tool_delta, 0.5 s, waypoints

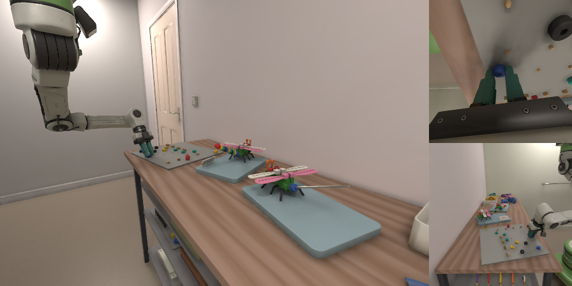R -357 295 1010, 37 88 -28, 62 -1 79, 22. Base. Camera 325, 0 23 97, 100 1 0

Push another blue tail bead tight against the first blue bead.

R474511469500505500493 B500500500
